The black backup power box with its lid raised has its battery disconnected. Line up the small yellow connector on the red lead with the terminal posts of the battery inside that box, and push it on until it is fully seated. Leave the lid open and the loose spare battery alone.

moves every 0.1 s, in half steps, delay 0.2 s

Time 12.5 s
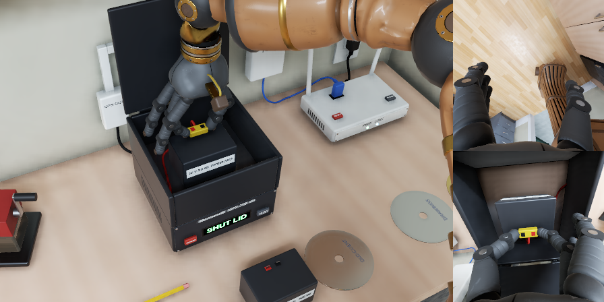C546 R493648405496600498410495456029t500475645i523578645m500522647r477579645e563571357 L428635163500600500532500595126t500576645i523426647m500426647r477426647e493541119

hold
hold
R500506500t500505499m500492498
R500504500t500500501m500499500
R500500500t500498500m500501500
R500496500t500497500m500502500
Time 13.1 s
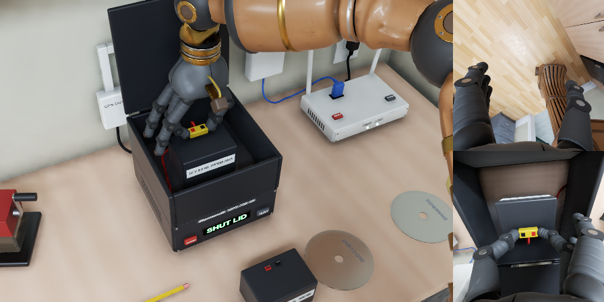C546 R493648405496600498410496456030t500475644i523578645m500523647r477579645e563571357 L428635163500600500532500595126t500576645i523426647m500426647r477426647e493541119

R500490500t500496500m500503500
R500486500
R501488498i500505498m500503500r500504498
Ri500514492r500513492
Ri500517491r500514492
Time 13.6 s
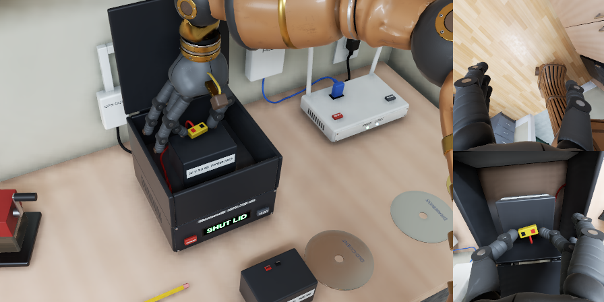C546 R493646406496600498410495456037t500472645i523578645m500526647r477579645e563571356 L428635163500600500532500595126t500576645i523426647m500426647r477426647e493541119

Ri500516490r500513491
R502500501i500512491r500512491 L503498499
Rr500509493
R502498501r500507494 L499500502
R502500501500498500500t500504500i500506495m500495499r500504497
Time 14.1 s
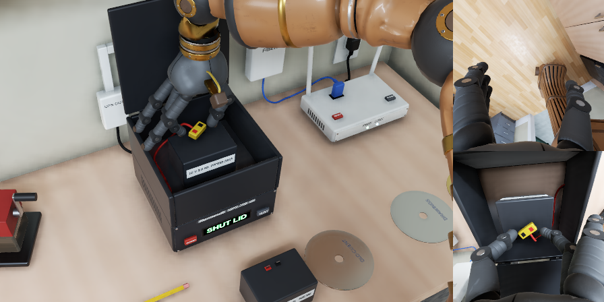C546 R493646405496600498410495456039t500471645i523596635m500528647r477599632e563571356 L429635162500600500532500595126t500576645i523426647m500426647r477426647e493541119

R502500501500484500500t500505500m500494499 L499500502
R500498500501470498500i500506495m500494500
R500498500503464499500t500505500m500495500
R498498499503464499500t500505500m500496500
R499498497501464498500m500496500
